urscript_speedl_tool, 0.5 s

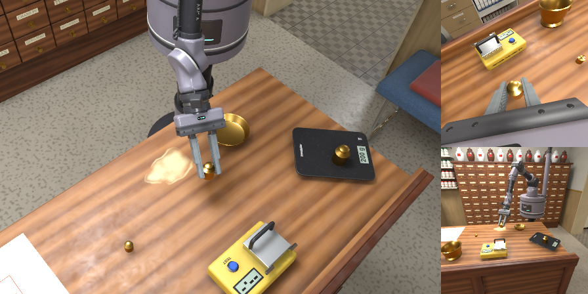R 45 865 603, 24 70 -67, -94 -1 -34, 30. Camera 1835, 7 79 61, 100 -8 0

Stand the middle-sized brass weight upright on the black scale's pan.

speedl(in_tool([-0.010, -0.242, -0.015, 0.33, 0.01, -0.34]), a=5)
rq_move(208)
